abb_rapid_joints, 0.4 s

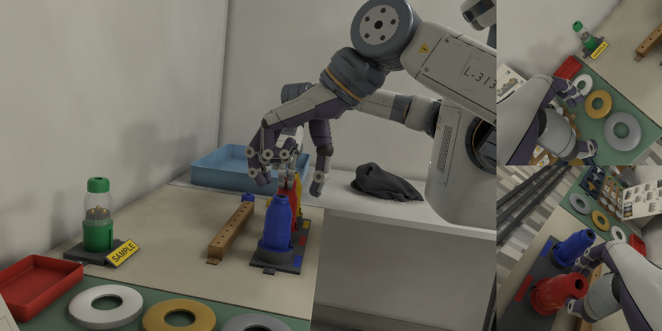R joints 98 40 -96 113 106 -52 -18, 450 -26 932, 0 0 -100, 7 100 0, 36, tips 14 21 124, 24 71 125, 6 72 125, -10 42 56, -22 41 51. L joints 113 95 -86 124 94 -78 16, 416 386 1034, 0 0 -100, -97 26 0, 59, tips 15 -10 124, 24 -84 126, 6 -84 126, -10 -40 66, -21 -39 60. Torso joints 601. Camera 374 938 1171, 17 -96 -21, -98 -20 9
T_ROB_R: MoveAbsJ [98.5,40.1,-95.6,112.8,106.2,-51.7,-17.7], vmax, fine, tool0;
T_ROB_R: g_MoveTo 35.6;
T_ROB_R: Set_thumb [13.6,20.7,124.3];
T_ROB_R: Set_index [24.4,71.0,125.2];
T_ROB_R: Set_middle [6.2,71.6,125.4];
T_ROB_R: Set_ring [-10.2,41.9,56.0];
T_ROB_R: Set_little [-21.7,41.1,51.3];
T_ROB_L: MoveAbsJ [113.0,94.9,-86.1,124.0,94.0,-77.6,15.8], vmax, fine, tool0;
T_ROB_L: g_MoveTo 59.1;
T_ROB_L: Set_thumb [15.0,-9.7,124.4];
T_ROB_L: Set_index [24.1,-83.8,125.7];
T_ROB_L: Set_middle [6.0,-83.7,125.6];
T_ROB_L: Set_ring [-9.8,-40.1,66.2];
T_ROB_L: Set_little [-21.5,-39.0,59.7];
Set_torso [600.6];

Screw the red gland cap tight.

T_ROB_R: MoveAbsJ [108.2,39.0,-104.8,124.7,74.2,-50.6,44.8], vmax, fine, tool0;
T_ROB_R: g_MoveTo 19.2;
T_ROB_R: Set_thumb [19.2,58.9,111.2];
T_ROB_R: Set_index [21.6,51.6,120.2];
T_ROB_R: Set_middle [5.2,51.6,117.4];
T_ROB_R: Set_ring [-10.6,43.2,55.8];
T_ROB_R: Set_little [-21.3,41.0,51.3];
T_ROB_L: MoveAbsJ [113.0,94.9,-86.0,124.0,94.0,-77.7,15.8], vmax, fine, tool0;
T_ROB_L: g_MoveTo 59.2;
T_ROB_L: Set_thumb [14.8,-9.7,124.5];
T_ROB_L: Set_index [24.1,-84.0,125.8];
T_ROB_L: Set_middle [6.0,-83.9,125.6];
T_ROB_L: Set_little [-21.3,-39.4,59.5];
Set_torso [599.7];
